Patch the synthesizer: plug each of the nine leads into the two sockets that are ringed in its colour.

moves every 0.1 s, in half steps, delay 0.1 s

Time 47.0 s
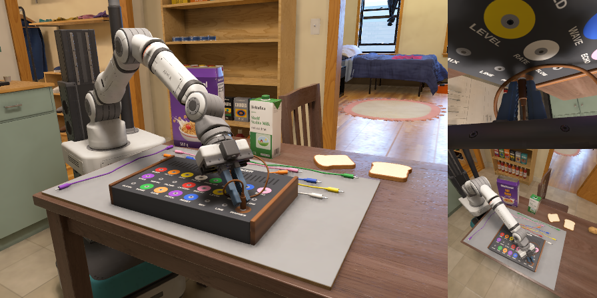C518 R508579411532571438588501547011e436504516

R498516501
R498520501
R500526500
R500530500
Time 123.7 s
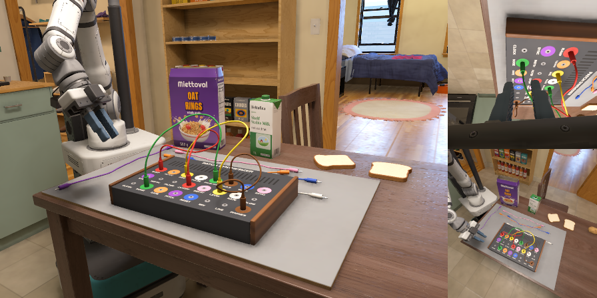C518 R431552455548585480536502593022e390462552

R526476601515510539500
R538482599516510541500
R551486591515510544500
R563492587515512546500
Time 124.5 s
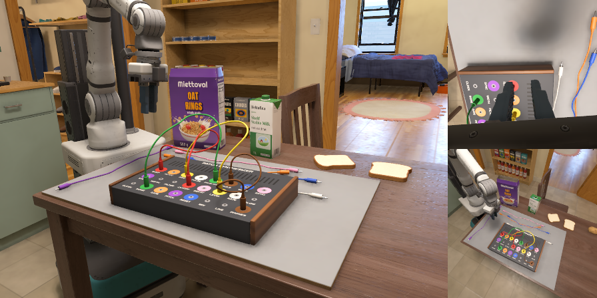C518 R450548491487599495548511587022e402461561

R585574546517512545500
R582580539516512541492
R574584535511510534500
R563586527509508528500
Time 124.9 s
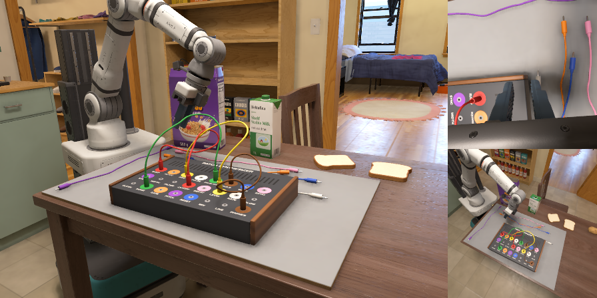C518 R468562501454588508551519584022e428474548

R530574510506506518500
R498560491504502509500
R482540486502502503500
R484526489501502502500
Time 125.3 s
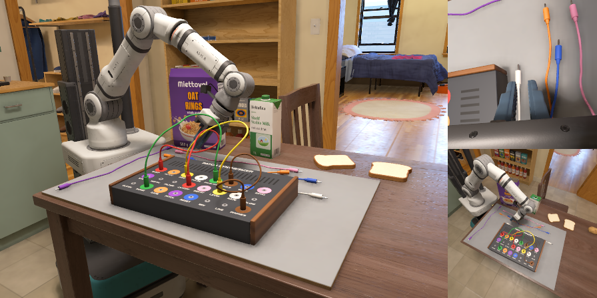C518 R475580503440579515551523583014e444489540

R492512493
hold
hold
hold
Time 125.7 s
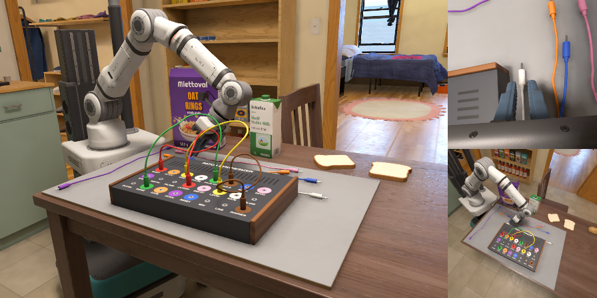C518 R474582502440579515551523583014e444490539

R493510500502502503500
R486520498505506506500
R480528500507510510500
R478530504507510510500
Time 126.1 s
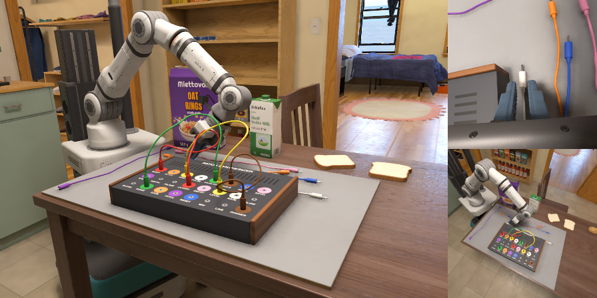C518 R471586502438576520554522581014e445493537

R479528506505506506500
R482524503
R487518502
R493512500
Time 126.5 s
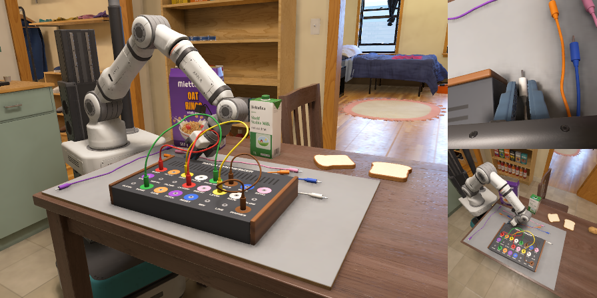C518 R467591502436573524555522580014e445495534

hold
R501502502
R505500506
R507500512
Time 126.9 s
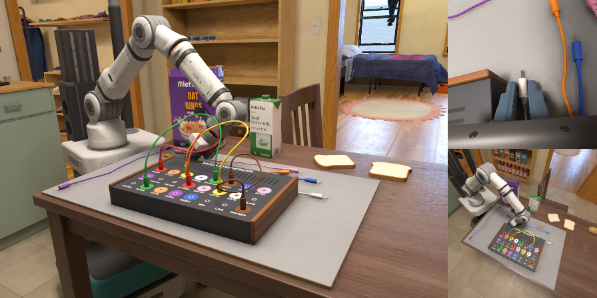C518 R468592503436573523555522580015e446495535

R508500514
R507500510
R504500505506500495500
R500502500513500490500
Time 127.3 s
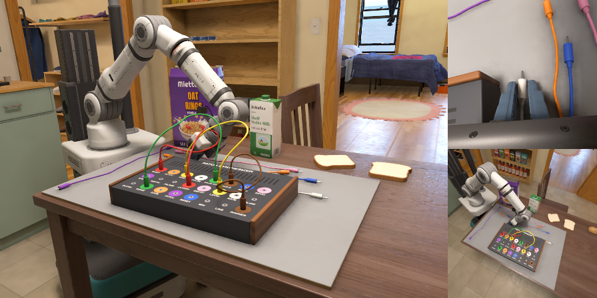C518 R469592505437574524555520581015e446495535

R499502498516500488500
R500502500516500488500
R500502500516500488500
R500502500517500490500
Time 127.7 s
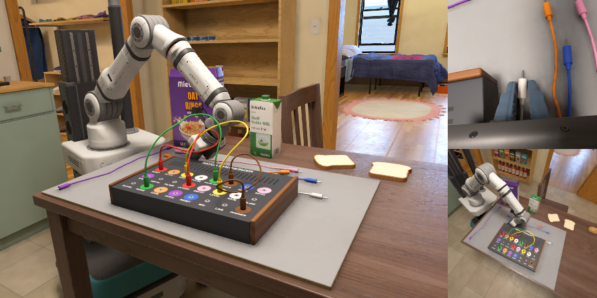C518 R469593505444575533556506582015e444495533

R500500500511500494500
R500500500503500498500
hold
R500500500500500500486
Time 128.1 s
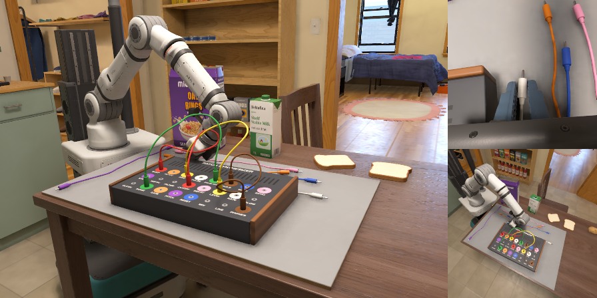C518 R469593505446575537556500583014e443495532

hold
hold
hold
hold
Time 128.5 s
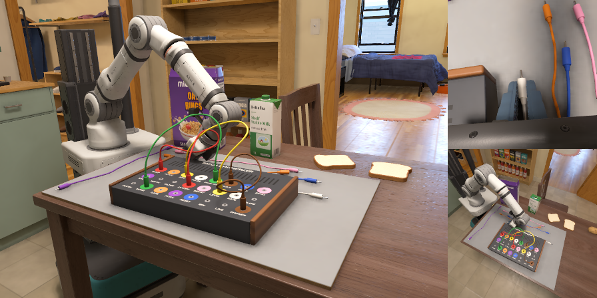C518 R469593505446575537556500583011e443495531

hold
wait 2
R500488500
R503472500
R512448506496502501500
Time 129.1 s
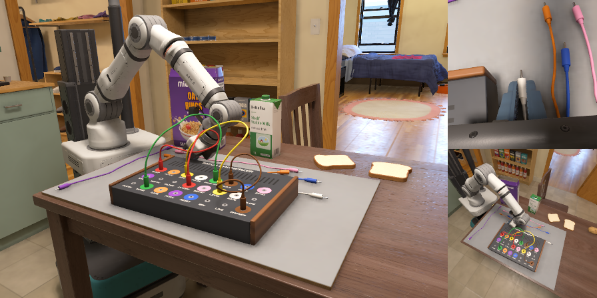C518 R469591505446575537556500583011e443495532

R525430514492504499500
R543422530483506498500
R559422548474510495500
R565424559467514493500
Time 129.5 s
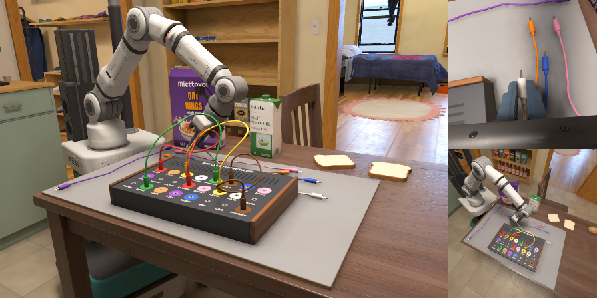C518 R478574511449581530560509579011e441486542

R559426561466516488500
R543420560465518484500
R526412558467520483500
R511404557471520482500
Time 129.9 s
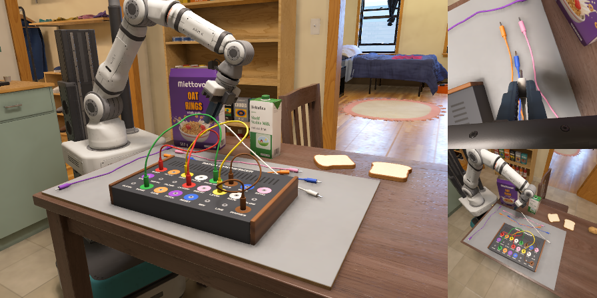C518 R487557524461591513572521566011e433474557

R501404554477518482500
R496412548485514486500
R495426536491508492500
R497456522
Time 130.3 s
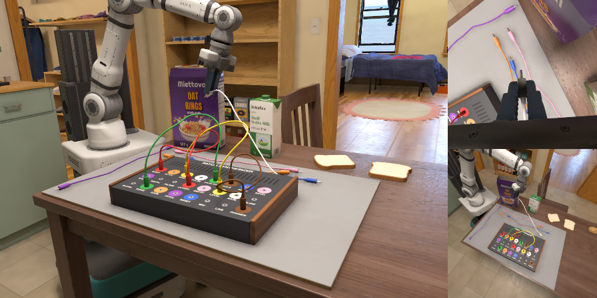C518 R487540534472596504580521556011e422466566

R498482511499502498500
R500496503
hold
hold
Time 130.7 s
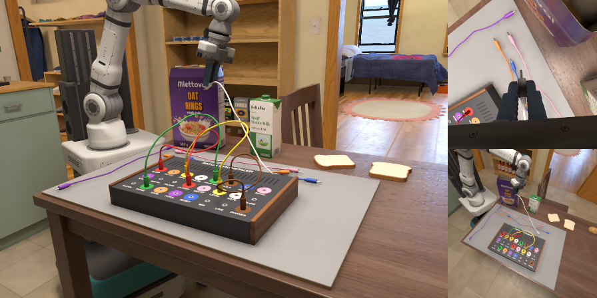C518 R486536536473596503581521555011e418465568

hold
R502500493498500501500
R510504483496504501500
R522516456487510500500
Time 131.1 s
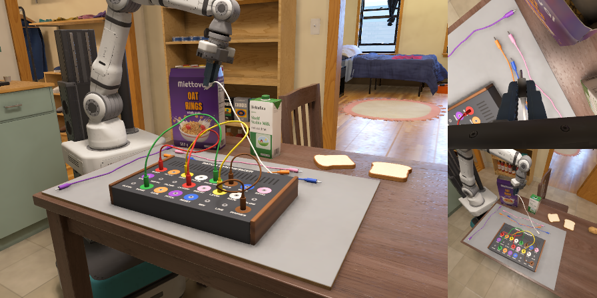C518 R487536534472596502582522553011e419465568

R526528428476516501500
R519528408462522499500
R503520398450528497500
R480506397442530493500
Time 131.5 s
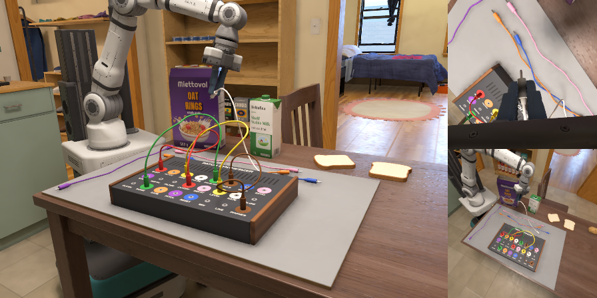C518 R491541516472594482589533532011e425468564

R467498400440528490500
R469502403438522484500
R478516401440516480500
R485536401445510477500
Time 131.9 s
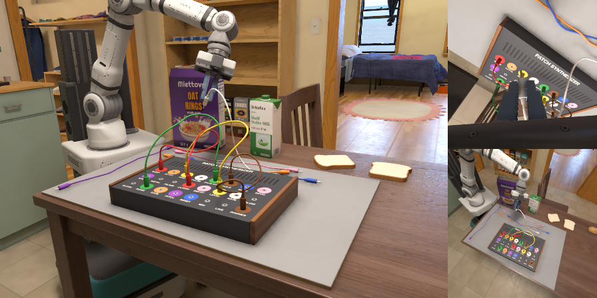C518 R485543494475582448595530501011e421467564

R489552403452502473500
R493568408466494471500
R495578411476490471500
R495584411486490475500
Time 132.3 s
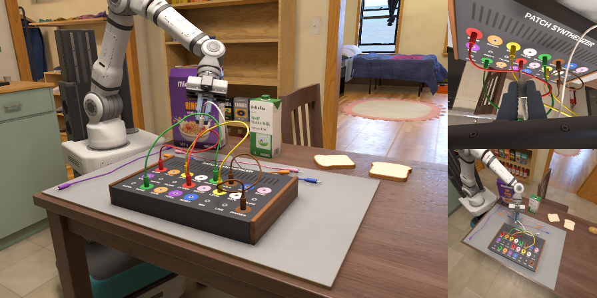C518 R484557473491568427600509497011e423468558

R498582414493490480500
R499566428498492487500
R499548448
R500528467500498497500
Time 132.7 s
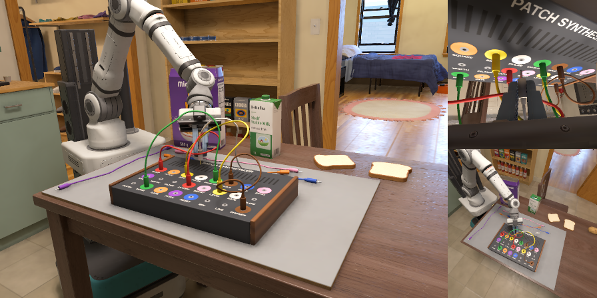C518 R484571458502566425600500502011e427474547

R500516483
hold
R499502498
hold
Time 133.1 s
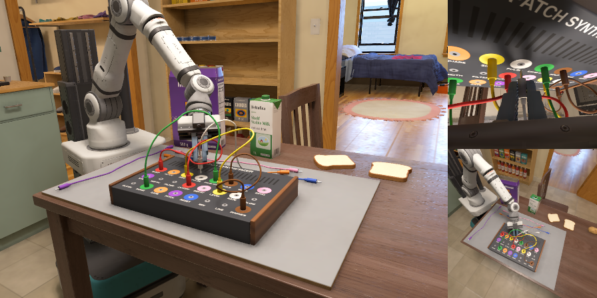C518 R484573456503566425600499502011e428476546

hold
R500500500
hold
hold
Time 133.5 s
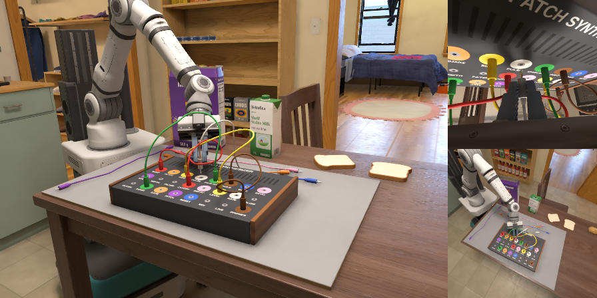C518 R484573455503566425600499502011e428476545

hold
hold
hold
hold
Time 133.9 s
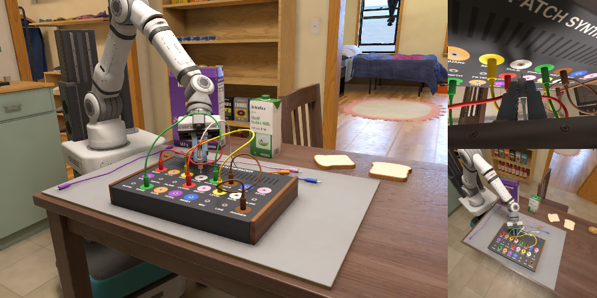C518 R484573455502566425600499502011e428476545

hold
hold
hold
hold
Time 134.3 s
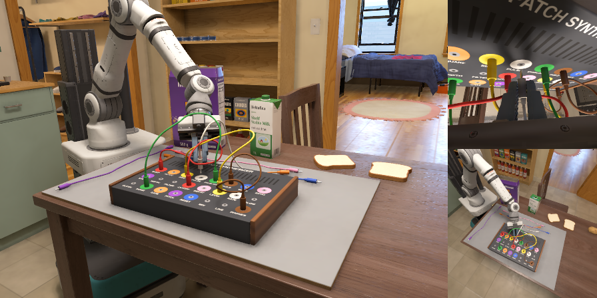C518 R484573455502566425600499502011e428476545

hold
hold
hold
hold
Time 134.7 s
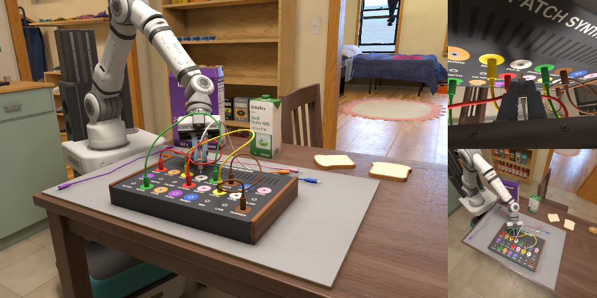C518 R484573455502566425600499502011e428476545

hold
hold
hold
hold
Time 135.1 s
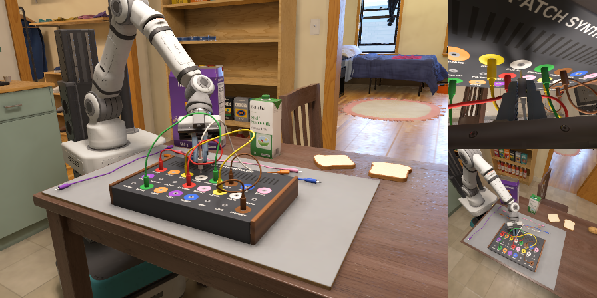C518 R484573455502566425600499502011e428476545

R500500497
R501500494
R501502494
R502506496
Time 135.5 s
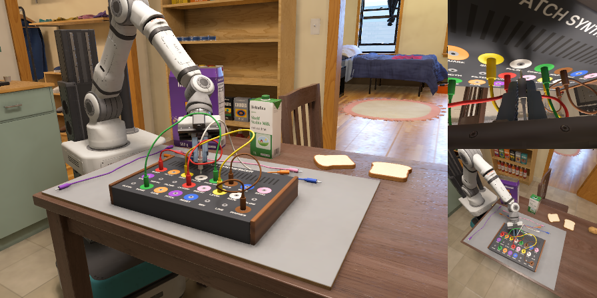C518 R484573455502566425600499502011e428476545

R500510497
R499512498
R498510501
R500510500
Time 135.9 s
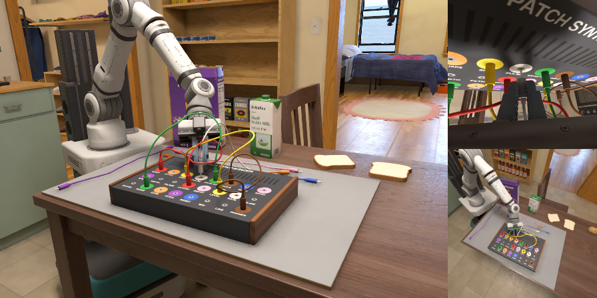C518 R484575454503566425600499502011e429477544

R500512500
R500512500
R500516500
R500518500
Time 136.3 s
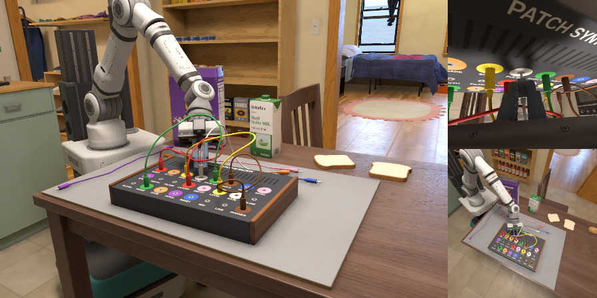C518 R484577454503565424600499502011e430478543

R500518500
R500522500
R500526500
R500528500
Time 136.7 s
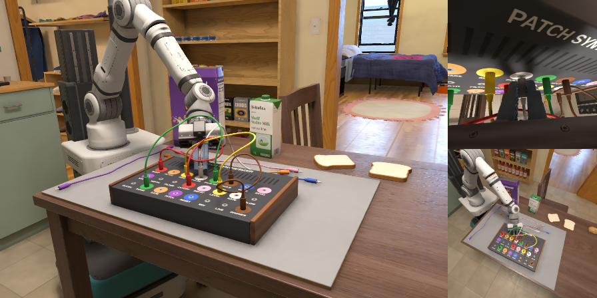C518 R484578455503564423600498502011e431478543

R500528500
R500518500
R500514500
R500510500
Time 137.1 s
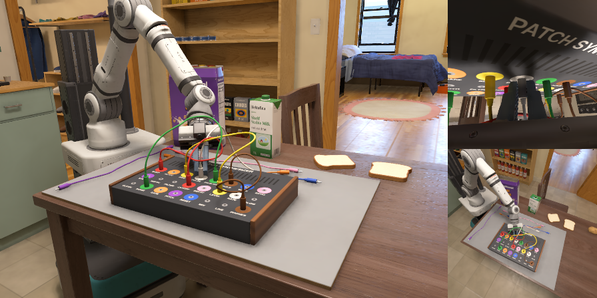C518 R484579454503564423600499502011e431479543

R500504500
R500500500
R500496500
hold
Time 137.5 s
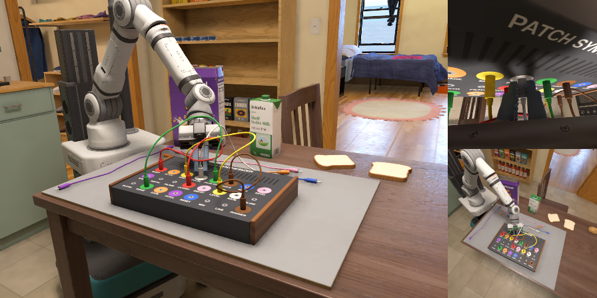C518 R484579454502565424600499502011e431478543

hold
hold
hold
hold
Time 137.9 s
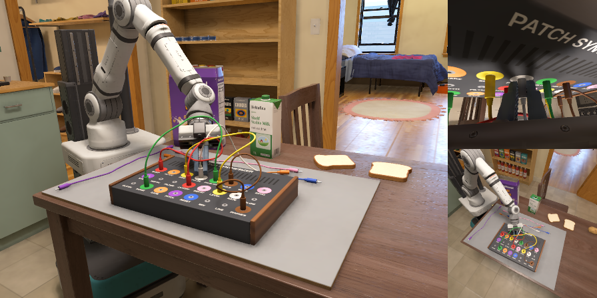C518 R484579454502566425600499502011e430478543

R500496500500500500512
R500498500
R500500500
R500500503
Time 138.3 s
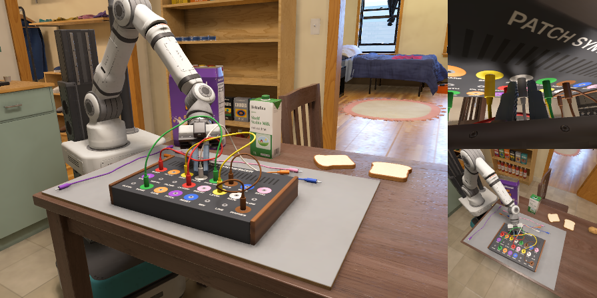C518 R484578454502566425600499502022e430478543

R498492511
R498476524
R497452552
R499432576
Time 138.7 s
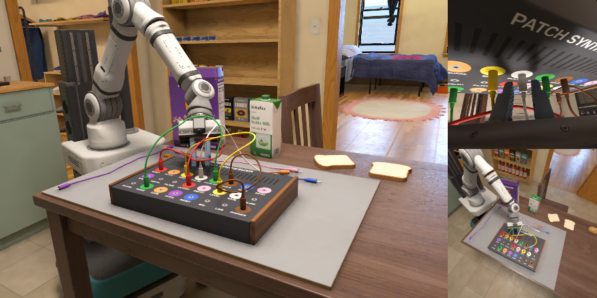C518 R484573460502566425600499502023e428474548

R498424587500502500500
R498428584504504499500
R501434574518510494500
R501438567533520487500
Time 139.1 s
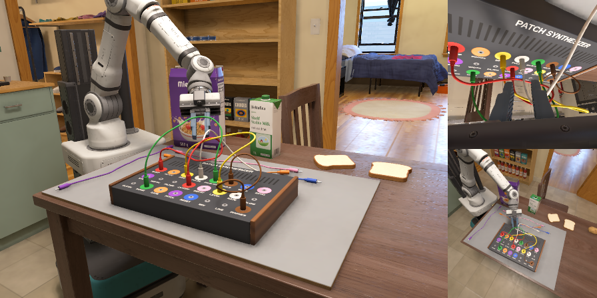C518 R484558478501570428600497499023e418466561

R502446559544526479500
R507452555551528474500
R508460554552530469500
R513466553552532463500
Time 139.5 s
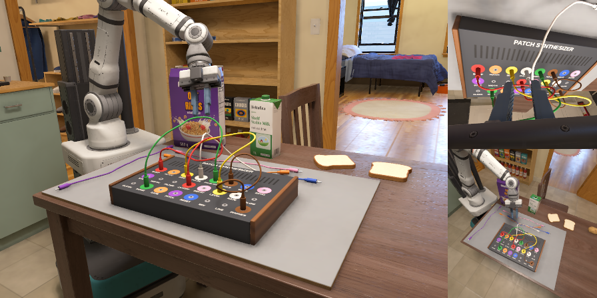C518 R484548491504590456595483475023e410462565

R522476549551536459500
R531486542549538458500
R539504525545540456500
R543520510539542453500
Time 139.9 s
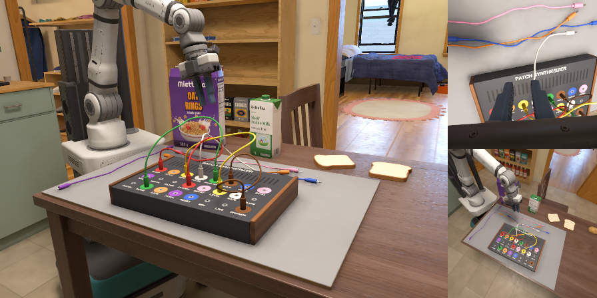C518 R490545500526596486577471443023e407462564

R539532498535546453500
R536538491532550456500
R532538486527552457500
R531540484524554459500
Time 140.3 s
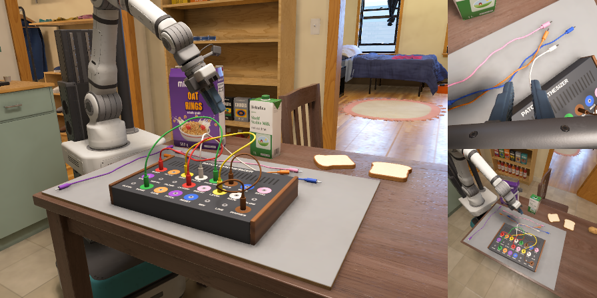C518 R498551499550586494545468417023e407463561

R531540482523556465500
R532540479523558468500
R533540477520556473500
R533542477519554478500
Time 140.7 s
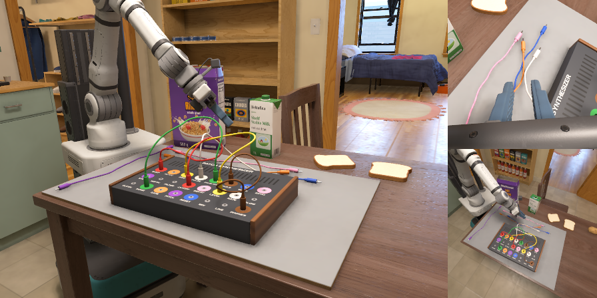C518 R505560495567572483499478402023e410464558

R538542477520550483500
R539544475519546486500
R545548473516538488500
R550554470512530493500
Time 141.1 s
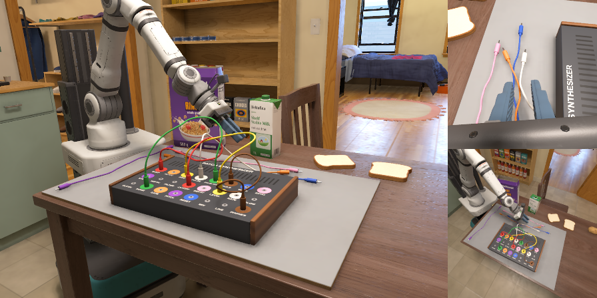C518 R515571489567567468460496408023e422470551

R557560467508516497500
R559560468503506498500
R545542476
R525520486
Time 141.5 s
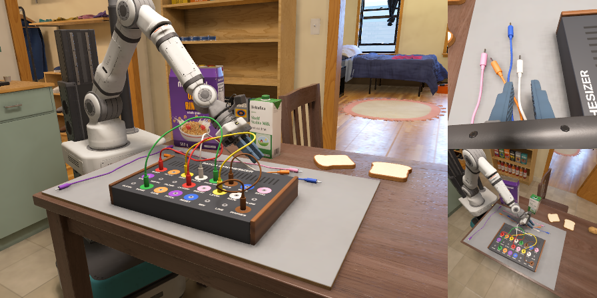C518 R526582483565568465453500412023e433478545

R508506494
hold
hold
hold
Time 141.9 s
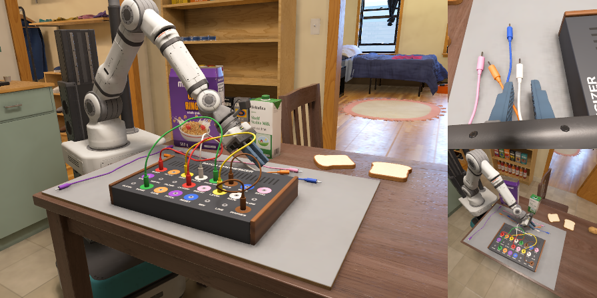C518 R528584482565567465453500412023e436481543

R512506496499498498494
R524514492
R532522489500498497500
R533522487499496496500
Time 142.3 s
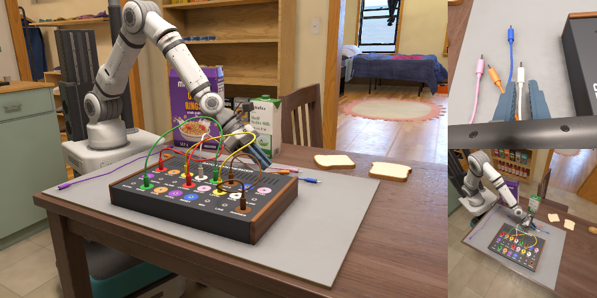C518 R532587480567566466454500411017e439485541

R528524487
R522522489
R512516493
R508510497
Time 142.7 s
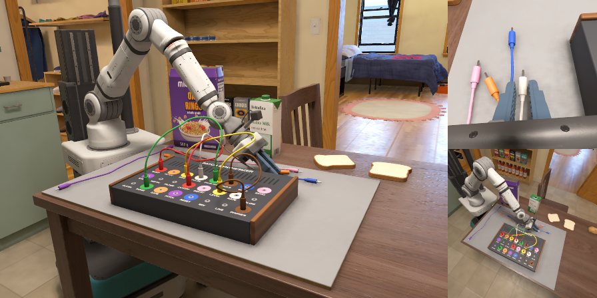C518 R537591478568565466455500410017e442489538

hold
hold
R503504498500500500484
hold
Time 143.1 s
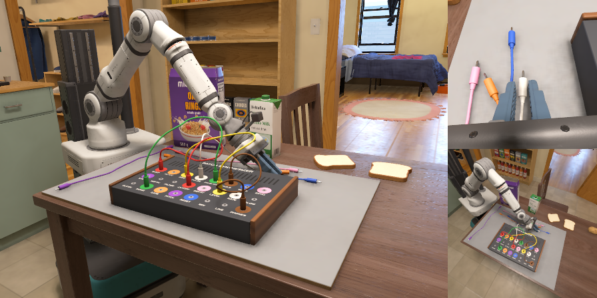C518 R537592478568565466456500410016e443490538

hold
hold
R500502500
hold
